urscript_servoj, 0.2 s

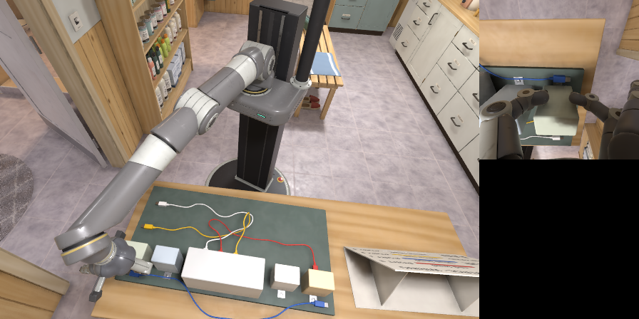R joints -4 79 -18 31 -11 91 38, 809 -19 83, -8 -3 -100, 34 -94 0, 33, tips 0 -29 158, 30 125 157, 0 27 160, -30 123 159. Torso joints 842. Base. Camera 850 355 886, -56 -28 -78, -49 87 4
servoj([-0.0663, 1.3751, -0.3069, 0.5402, -0.1893, 1.5857, 0.6659])
rq_move(199)
set_thumb([0.000, -0.029, 0.158])
set_index([0.030, 0.125, 0.157])
set_middle([0.000, 0.027, 0.160])
set_ring([-0.030, 0.123, 0.159])
set_torso([0.842])
set_base([0.000, 0.000, 0.0000])

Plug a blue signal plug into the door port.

servoj([-0.0589, 1.4174, -0.2871, 0.5410, -0.1588, 1.4982, 0.6783])
set_thumb([0.000, -0.030, 0.159])
set_index([0.030, 0.126, 0.156])
set_ring([-0.030, 0.125, 0.156])
set_base([0.000, 0.000, 0.0002])
